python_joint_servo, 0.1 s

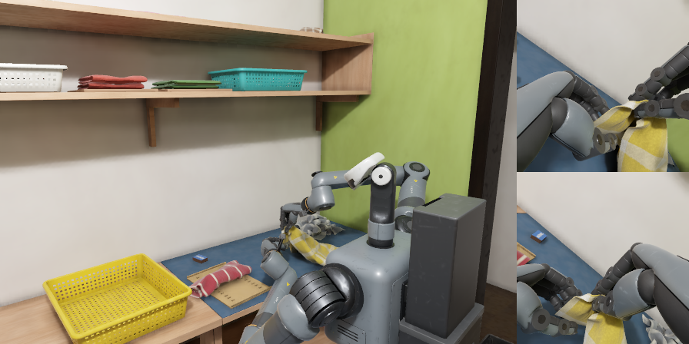R joints 124 92 -104 128 -115 58 -107, 530 -162 164, 35 -1 -94, 94 0 35, 0, tips 16 38 124, 24 51 125, 6 52 126, -13 47 121. L joints 30 24 -51 116 -4 -37 126, 534 -149 103, 13 -98 -17, -99 -13 0, 22, tips 17 -27 123, 25 -67 125, 6 -65 124, -14 -64 121. Torso joints 467. Base. Camera -389 834 663, 72 -67 -20, -69 -73 -2
right.servo_j([2.167, 1.607, -1.811, 2.240, -2.011, 1.016, -1.872])
right.gripper.move(0.000)
right.move_thumb(0.016, 0.038, 0.124)
right.move_index(0.024, 0.051, 0.125)
right.move_middle(0.006, 0.052, 0.126)
right.move_ring(-0.013, 0.047, 0.121)
left.servo_j([0.530, 0.425, -0.899, 2.025, -0.066, -0.654, 2.206])
left.gripper.move(0.022)
left.move_thumb(0.017, -0.027, 0.123)
left.move_index(0.025, -0.067, 0.125)
left.move_middle(0.006, -0.065, 0.124)
left.move_ring(-0.014, -0.064, 0.121)
torso.move(0.467)
base.move(0.000, 0.000, 0.000)

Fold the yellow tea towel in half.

right.move_thumb(0.019, 0.059, 0.117)
right.move_index(0.023, 0.039, 0.120)
right.move_middle(0.006, 0.045, 0.122)
right.move_ring(-0.013, 0.047, 0.120)
left.gripper.move(0.016)
left.move_thumb(0.017, -0.029, 0.123)
left.move_index(0.025, -0.062, 0.125)
left.move_middle(0.006, -0.061, 0.125)
left.move_ring(-0.014, -0.058, 0.121)
